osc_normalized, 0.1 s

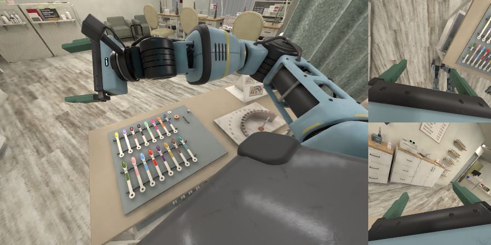R 574 -10 355, 61 78 -14, 64 -39 66, 110. L 422 287 301, 0 0 -100, 0 -100 0, 110. Base. Head -37 47. Camera 198 -48 485, 54 -41 -73, -61 -79 0

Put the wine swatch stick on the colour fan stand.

[0.016, -0.036, -0.100, 0.042, 0.258, -0.127, -1.00, 0.000, 0.000, 0.000, 0.000, 0.000, 0.000, -1.00, 0.000, 0.000, 0.000, 0.000, 0.000]
